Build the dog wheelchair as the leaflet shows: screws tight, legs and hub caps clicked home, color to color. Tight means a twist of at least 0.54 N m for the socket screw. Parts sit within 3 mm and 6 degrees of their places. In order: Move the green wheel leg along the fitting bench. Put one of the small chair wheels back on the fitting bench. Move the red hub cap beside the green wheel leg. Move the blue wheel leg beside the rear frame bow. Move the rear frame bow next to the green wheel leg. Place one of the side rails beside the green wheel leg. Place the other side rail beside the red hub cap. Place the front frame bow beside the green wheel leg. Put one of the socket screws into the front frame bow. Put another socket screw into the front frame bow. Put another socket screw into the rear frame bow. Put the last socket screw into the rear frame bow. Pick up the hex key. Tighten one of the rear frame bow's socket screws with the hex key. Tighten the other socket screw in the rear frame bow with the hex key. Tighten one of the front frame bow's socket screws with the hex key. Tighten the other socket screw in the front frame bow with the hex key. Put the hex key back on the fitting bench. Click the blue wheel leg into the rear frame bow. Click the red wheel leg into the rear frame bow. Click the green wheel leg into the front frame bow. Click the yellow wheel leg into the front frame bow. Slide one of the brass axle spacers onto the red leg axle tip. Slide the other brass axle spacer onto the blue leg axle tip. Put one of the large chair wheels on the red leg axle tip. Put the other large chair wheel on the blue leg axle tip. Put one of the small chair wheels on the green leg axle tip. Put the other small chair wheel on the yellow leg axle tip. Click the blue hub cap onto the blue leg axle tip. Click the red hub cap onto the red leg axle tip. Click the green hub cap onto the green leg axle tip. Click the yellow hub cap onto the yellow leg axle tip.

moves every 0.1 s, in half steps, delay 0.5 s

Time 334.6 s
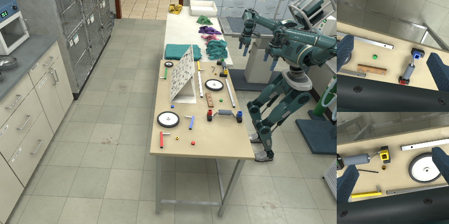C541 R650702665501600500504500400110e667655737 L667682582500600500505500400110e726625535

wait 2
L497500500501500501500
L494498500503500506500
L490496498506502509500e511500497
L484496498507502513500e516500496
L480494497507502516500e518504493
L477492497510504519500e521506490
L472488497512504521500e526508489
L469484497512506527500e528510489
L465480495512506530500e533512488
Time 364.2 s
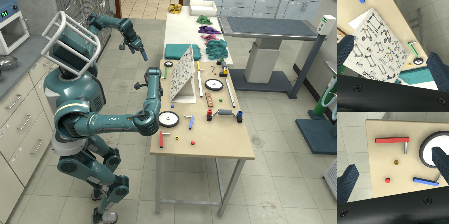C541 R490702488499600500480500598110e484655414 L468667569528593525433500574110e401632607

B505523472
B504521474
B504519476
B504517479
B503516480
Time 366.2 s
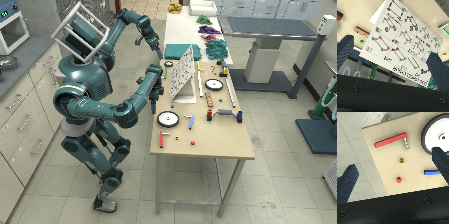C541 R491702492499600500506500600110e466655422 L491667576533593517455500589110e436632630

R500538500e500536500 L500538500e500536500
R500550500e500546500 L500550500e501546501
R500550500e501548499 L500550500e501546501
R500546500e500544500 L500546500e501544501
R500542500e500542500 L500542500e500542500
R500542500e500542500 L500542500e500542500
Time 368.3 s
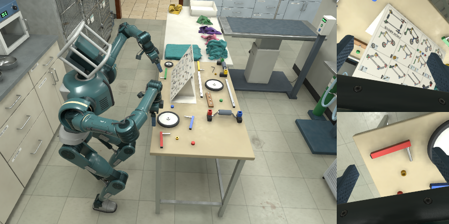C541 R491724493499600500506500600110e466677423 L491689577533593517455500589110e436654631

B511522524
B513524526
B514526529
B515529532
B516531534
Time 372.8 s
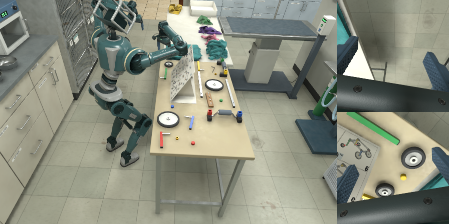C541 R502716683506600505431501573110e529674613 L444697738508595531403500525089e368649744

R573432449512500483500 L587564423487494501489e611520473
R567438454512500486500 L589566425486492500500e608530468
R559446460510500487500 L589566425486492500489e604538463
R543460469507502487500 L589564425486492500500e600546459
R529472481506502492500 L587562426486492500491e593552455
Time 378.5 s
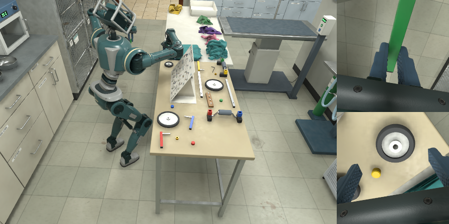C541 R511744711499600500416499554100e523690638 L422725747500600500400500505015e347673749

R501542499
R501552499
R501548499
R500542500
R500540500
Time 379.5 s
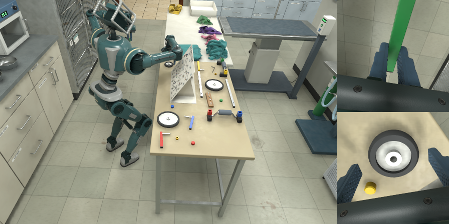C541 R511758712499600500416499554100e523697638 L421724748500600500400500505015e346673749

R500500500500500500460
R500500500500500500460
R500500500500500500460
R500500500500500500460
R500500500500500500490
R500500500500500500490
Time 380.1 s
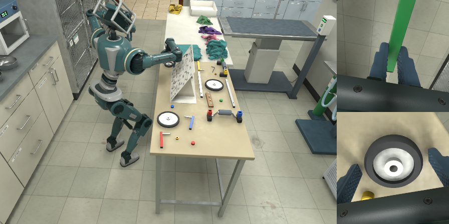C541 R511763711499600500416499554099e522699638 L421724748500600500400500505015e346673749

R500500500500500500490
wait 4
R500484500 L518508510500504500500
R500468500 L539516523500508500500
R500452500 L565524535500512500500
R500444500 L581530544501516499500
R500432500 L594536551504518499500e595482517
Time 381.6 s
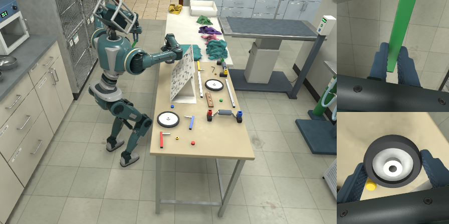C541 R511750711499600500416499554079e523693638 L439732758499600501401499517015e364669753

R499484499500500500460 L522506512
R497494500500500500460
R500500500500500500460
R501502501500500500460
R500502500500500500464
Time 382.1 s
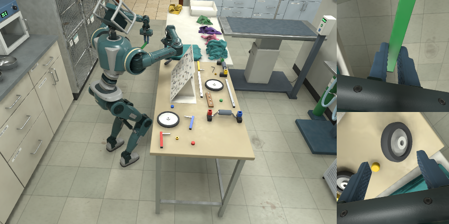C541 R511734712499600500415499553058e522686638 L459740769500600502405499531015e385671755

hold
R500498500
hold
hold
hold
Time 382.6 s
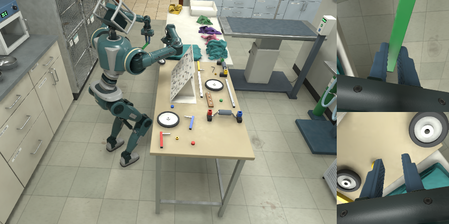C541 R510734712499600500415499553013e522685638 L459740769501600503405500531015e386671755

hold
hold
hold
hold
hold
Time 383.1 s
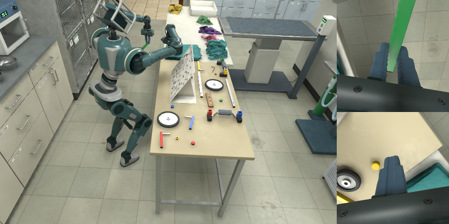C541 R511734712499600500415499553000e522685638 L459740769501600503405500531015e386671755

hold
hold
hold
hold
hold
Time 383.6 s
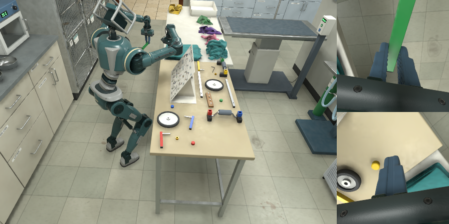C541 R511734712499600500415499553000e522685638 L459740769501600503405500531015e386671755

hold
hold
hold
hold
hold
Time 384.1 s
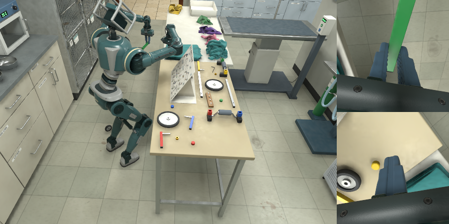C541 R511734712499600500415499553000e522685638 L459740769501600503405500531015e386671755

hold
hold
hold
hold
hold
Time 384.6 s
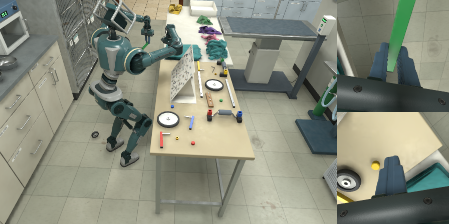C541 R511734712499600500415499553000e522685638 L459740769501600503405500531015e386671755

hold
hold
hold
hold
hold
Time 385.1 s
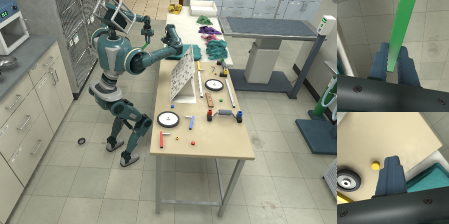C541 R511734712499600500415499553000e522685638 L459740769501600503405500531015e386671755

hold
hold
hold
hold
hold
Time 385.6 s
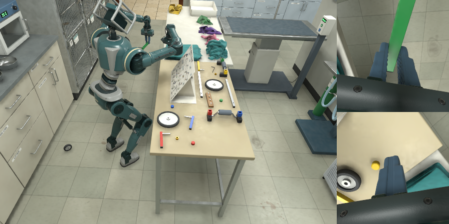C541 R511734712499600500415499553000e522685638 L459740769501600503405500531015e386671755

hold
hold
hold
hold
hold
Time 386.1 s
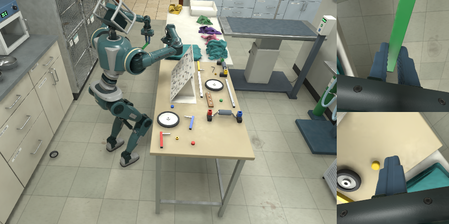C541 R511734712499600500415499553000e522685638 L459740769501600503405500531015e386671755

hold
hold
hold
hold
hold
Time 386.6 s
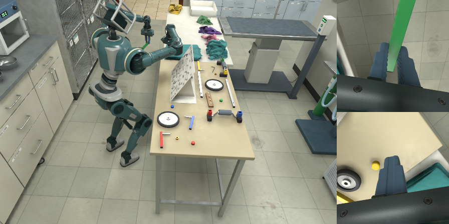C541 R511734712499600500415499553000e522685638 L459740769501600503405500531015e386671755

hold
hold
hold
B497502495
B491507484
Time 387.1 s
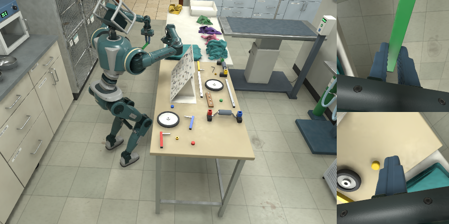C541 R511734712499600500415499553000e522685638 L459740769501600503405500531015e386671755

B483514469
B476521456
B470526445
B466530436
B463533430
B461535427
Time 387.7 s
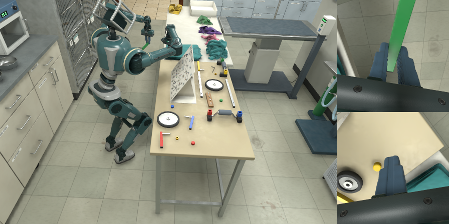C541 R510734708499600500417499556000e518685632 L461740767500600503406500534015e387671755

B462534428
B464532432
B467529438
B472524448
B478519459
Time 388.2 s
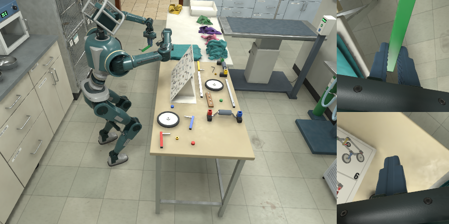C541 R500734680499600501434499575000e490685606 L467740750501600503418499557015e393671757

B486512473
B494506487
B499501494
B500500492
B499501483
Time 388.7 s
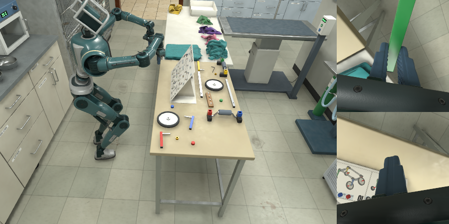C541 R487734661500600501451499587000e460685589 L469739736502600502431500572015e398671758

B498502474
B498502467
B497503460
B497504452
B497504445
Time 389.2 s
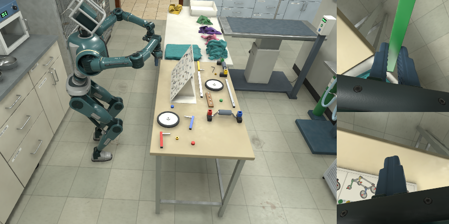C541 R485734654499600501456499590000e456685586 L472740730502600502435500576015e402671757

B497504440
B496505435
B496505430
B496505427
B496505423
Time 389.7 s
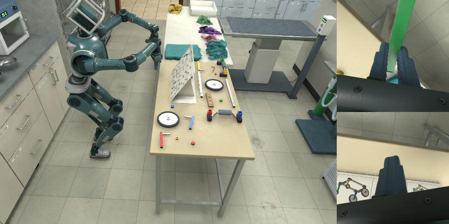C541 R484734637500600501469499595000e444685571 L482740715502600502447500585015e418671749

B496506420
B496506418
B495506416
B495506416
B496506417
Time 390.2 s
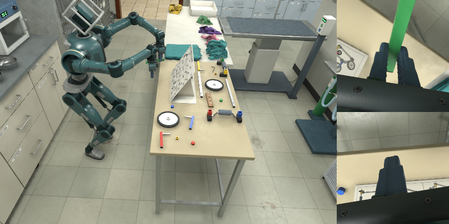C541 R477734606500600501494499600000e420685553 L494740682502600501470500595015e443671731

B496506418
B496506420
B496506423
B496505427
B496505431
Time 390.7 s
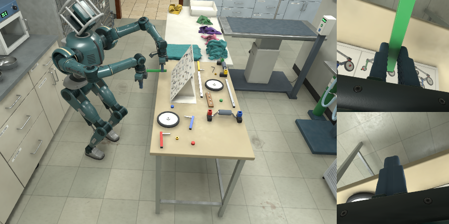C541 R458734573500600501525499597000e387685540 L497739640503600500501499600015e464671702

B496505435
B497504441
B497503447
B498503453
B498503460
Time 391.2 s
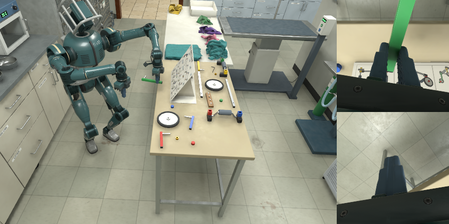C541 R429734548500600501554499584000e355685537 L487740598503600500532500595015e474671671

B498503468
B498502475
B499501483
B500500491
hold
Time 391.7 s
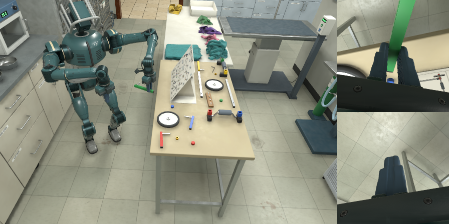C541 R409734537501600501568499573000e333685541 L476739577503600499549499587015e476671650

hold
hold
hold
hold
R493498501510508502500 L482496496496510501500
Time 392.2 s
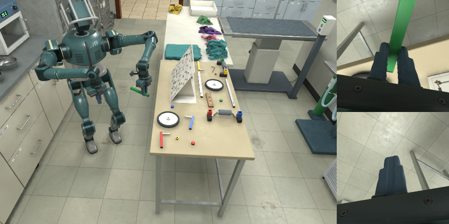C541 R401734534501600501573499568000e327685543 L470740569503600499555500584015e476671643

R484494504521518505510 L461494491490520501500
R476492507534530506508 L437490486486532500500
R470490509544538508514 L420486483482540501500
R466488511549544511500 L406484480479548504500
R466484511552546511515 L397482477474552505500e497494497
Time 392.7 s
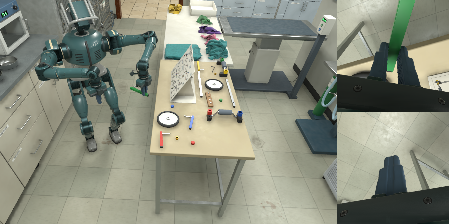C541 R401734535500600503575498566000e327685542 L469739569502600498557501582015e476671644

R467482509554546512500 L390482476472554505500
R466480508554546512508 L389480477472552505500
R469480508554546512500 L390482479470552507500
R470480507554544512505 L391482477467550507500
R472480505555544513500 L391480477466550508500e492510477
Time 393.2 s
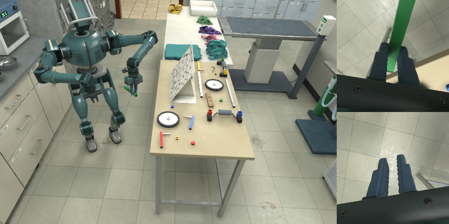C541 R392730537502588547595484527021e324690541 L444735563494597477586517548015e476670644

R472480502555544513504 L390480479466550508500e490508476
R472478502556542512500 L390478482465548509500e489514472
R473476501556542509500 L390478482465546509500e489516469
R473478498554538509500 L401480482465540509500
R476480495549534508500 L415482488470534509500
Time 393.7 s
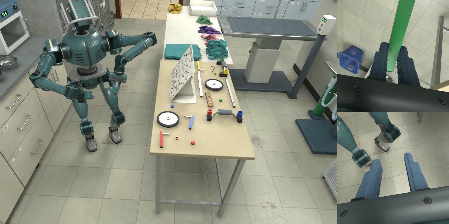C541 R384724539521556580597495478038e315699540 L414730556473586457596528497015e475672640

R483484497540526506500e446518511 L438486491477526508500
R487490498527518505500 L458490494484518504500
R494494500513508502500 L479496495491508503500
hold
L500500500500500500500
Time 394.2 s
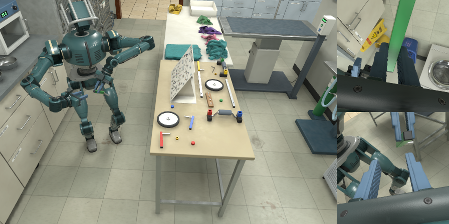C541 R378719539545521587585520451038e297709541 L390726552451570448585528456015e471677631

R500500500500500500500
R501502501
R507504516
R515508530499500501500
R517506531
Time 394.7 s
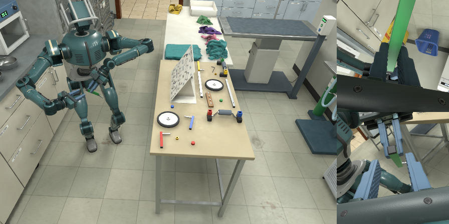C541 R376717538552511585580528447038e292710542 L384724551445564447581526447015e470678629

R514506526499500501500
R512504521
R512504519
R512504519
R512502519
R507500513
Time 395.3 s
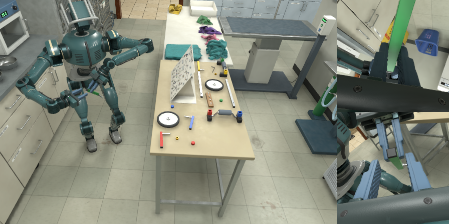C541 R379719544552512584580528447038e291711543 L384724551445565447581526447015e470678629

hold
hold
R500500500500500500462
hold
hold
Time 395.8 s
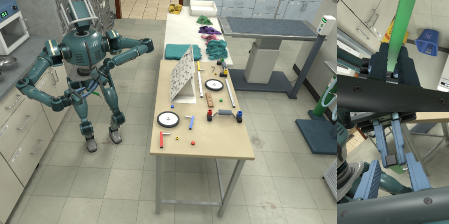C541 R382719549552512584580528447038e291712543 L384724551445565447581526447015e470678629

hold
hold
hold
hold
hold
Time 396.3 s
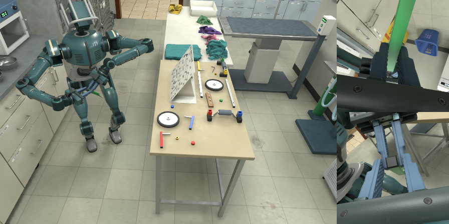C541 R382720549552512584580528447020e291712543 L384724551445565447581526447015e470678629

R500502500 L500502500
R500508500e499504499 L500508500e500506500
R500516500e499512499 L500516500e500516500
R500524500e500522500 L500524500e500524500
R500530500e500532500 L500532500e500532500
R500540500e500540500 L500540500e500540500
R500546500e500544500 L500546500e500544500
R500552500e500548500 L500552500e500546500
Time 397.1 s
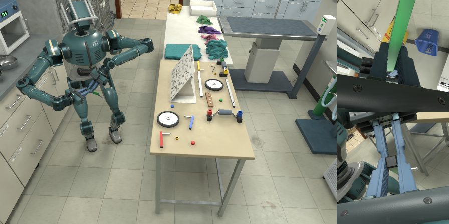C541 R382721549552512584580528447015e290713543 L384726551445565447581526447015e470680629

R500552500e501550501 L500552500e500548500
R500548500e500546500 L500548500e500546500
R500546500e500546500 L500546500e500546500
R500544500e500544500 L500544500e500544500
R500542500e500544500 L500542500e500544500
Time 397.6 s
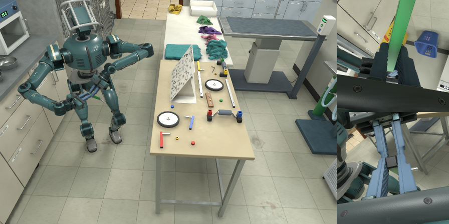C541 R382731549552512584580528447015e291724543 L384736551445565447581526447015e470691629

R500542500e500544500 L500542500e500544500
R500546500e500546500 L500546500e500544500
R500546500e500546500 L500546500e500544500
R500546500e500546500 L500546500e500546500
R500544500e500544500 L500544500e500544500
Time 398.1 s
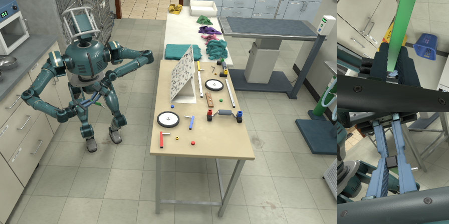C541 R383744549552512584580528447015e291737543 L384749551445565447581526447015e470703629

R500542500e500542500 L500542500e500542500
R500542500e500542500 L500542500e500542500
R500540500e500542500 L500540500e500542500
R500542500e500542500 L500542500e500542500
R500544500e500542500 L500544500e500542500
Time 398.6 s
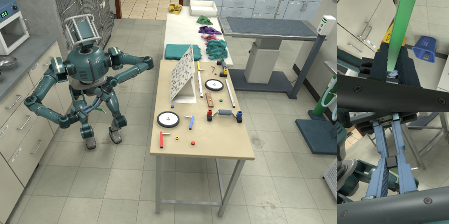C541 R382757549552512584580528447015e291749543 L384762551445565447581526447015e470716629

R500544500e500544500 L500544500e500544500
R500542500e500544500 L500542500e500542500
R500540500e500542500 L500540500e500542500
R500542500e500542500 L501542501e500542500
R500542500e500542500 L500542500e500542500
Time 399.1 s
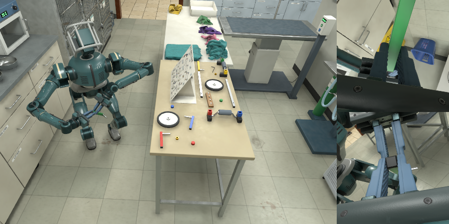C541 R383770549552512584580528447015e291760543 L384774551445565447581526447015e470727629

R500542500e500542500 L500542500e500542500
R499540499e500540500 L500540500e500540500
R500540500e500540500 L500540500e500538500
R500540500e500540500 L500540500e500540500
R500536500e499538499 L501536501e500538500
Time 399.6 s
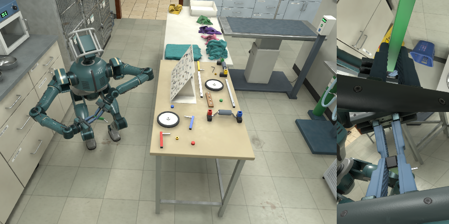C541 R383780549552512584580528447015e291772543 L384785551445565447581526447015e470739629

R500528500e499536499 L500528500e500534503
R499520499e499526499 L500520500e500528500
R499510499e500514500 L500510500e500512500
R500504500
hold
